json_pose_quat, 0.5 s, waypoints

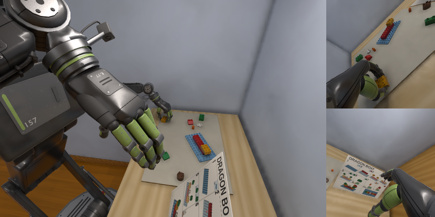R 463 -58 438, 0 0 -100, 100 0 0, 96, tips 15 -12 123, 21 106 124, 4 106 125, -13 107 122, -28 104 102. L 264 538 28, 1 -1 -100, -100 -8 -1, 27, tips 15 -25 124, 24 -67 125, 6 -67 125, -10 -40 64, -21 -39 59. Base. Camera 611 -230 648, -35 77 -54, 91 41 -1
{"right": {"position": [0.463, -0.058, 0.438], "rotation": [0.001, -0.707, -0.707, 0.002], "gripper": 0.096, "thumb": [0.015, -0.012, 0.123], "index": [0.021, 0.106, 0.124], "middle": [0.004, 0.106, 0.125], "ring": [-0.013, 0.107, 0.122], "little": [-0.028, 0.104, 0.102]}, "left": {"position": [0.264, 0.538, 0.028], "rotation": [0.002, 0.735, -0.678, 0.006], "gripper": 0.027, "thumb": [0.015, -0.025, 0.124], "index": [0.024, -0.067, 0.125], "middle": [0.006, -0.067, 0.125], "ring": [-0.010, -0.040, 0.064], "little": [-0.021, -0.039, 0.059]}, "base": [0.000, 0.000, 0.000]}

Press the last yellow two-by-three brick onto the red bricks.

{"right": {"position": [0.463, -0.059, 0.438], "rotation": [0.001, -0.707, -0.707, 0.001]}, "left": {"position": [0.285, 0.531, 0.047], "gripper": 0.012, "thumb": [0.018, -0.055, 0.113], "index": [0.022, -0.051, 0.120], "middle": [0.006, -0.051, 0.119], "ring": [-0.010, -0.040, 0.059], "little": [-0.020, -0.040, 0.055]}}
